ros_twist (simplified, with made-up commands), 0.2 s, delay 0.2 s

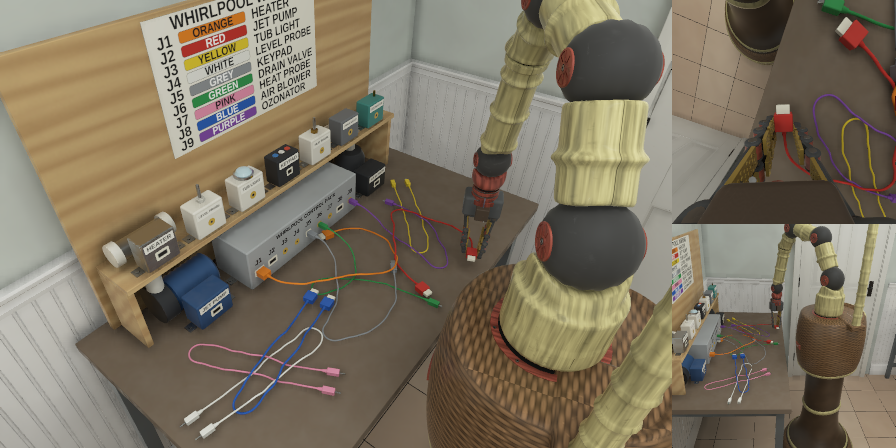R 200 -455 898, 0 -2 -100, 99 16 -1, 26. Base. Camera 147 568 1777, 31 -70 -64, -92 -40 -1

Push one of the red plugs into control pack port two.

twist: {linear: {x: 0.193, y: 0.131, z: 0.019}, angular: {x: 0.00, y: 0.00, z: -0.86}}
gripper: {position: 0.000}
cmd_vel: {linear: {x: 0.000, y: 0.000}, angular: {z: 0.00}}
